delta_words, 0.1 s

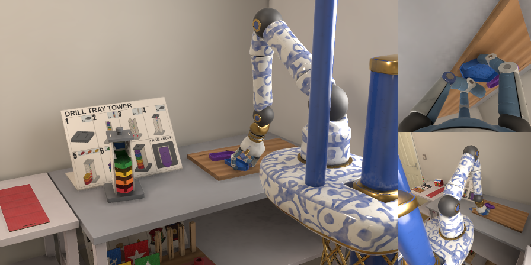R 168 660 1672, -20 92 34, -47 -39 79, 53, tips 0 28 103, 33 17 148, -33 17 148. Base. Camera 688, 0 29 96, 100 2 0

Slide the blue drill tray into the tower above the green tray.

R up 5 tipaway 0 close 15t500500499i477497494m523498494 B500500500
